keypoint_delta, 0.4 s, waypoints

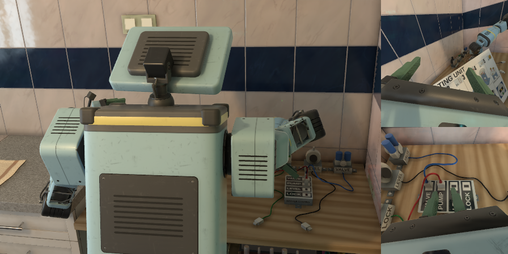R 349 873 1543, 73 67 -12, -4 -14 -99, 30. L -276 609 1614, 91 7 41, 35 40 -85, 110. Base. Camera 956, -2 39 92, 100 6 0

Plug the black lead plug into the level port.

R498477474469529516499507504 L500500500500501500500501500 B500500500
